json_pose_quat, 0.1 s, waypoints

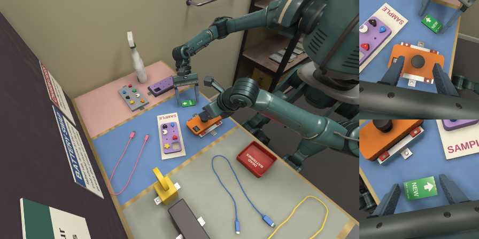R 513 -296 22, 22 54 -81, 92 -39 -1, 76. L 525 -141 101, 5 -56 -83, -100 -8 -1, 56. Base. Camera 814 172 584, -29 -55 -78, -84 54 -7
{"right": {"position": [0.513, -0.296, 0.022], "rotation": [0.172, -0.795, -0.525, -0.251], "gripper": 0.076}, "left": {"position": [0.525, -0.141, 0.101], "rotation": [0.197, 0.701, -0.650, 0.218], "gripper": 0.056}, "base": [0.000, 0.000, 0.000]}

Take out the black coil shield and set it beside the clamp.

{"right": {"position": [0.524, -0.295, 0.058], "rotation": [0.146, -0.842, -0.448, -0.264]}, "left": {"position": [0.525, -0.155, 0.069]}, "base": [0.000, 0.000, -0.001]}
